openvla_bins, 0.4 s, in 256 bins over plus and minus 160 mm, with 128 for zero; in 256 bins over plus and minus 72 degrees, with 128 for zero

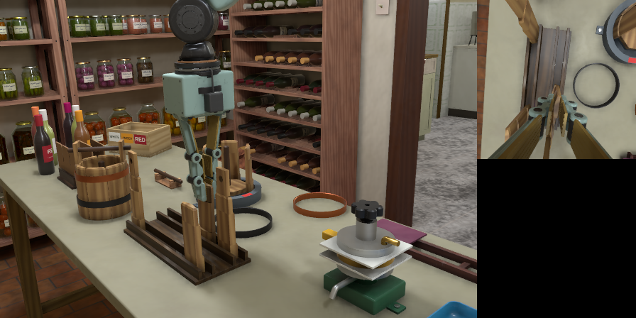R -71 61 969, 4 96 28, 80 -20 57, 11. Base. Camera 1243, -4 -96 -28

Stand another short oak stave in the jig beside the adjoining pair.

127 91 120 128 127 128 0 128 128 128
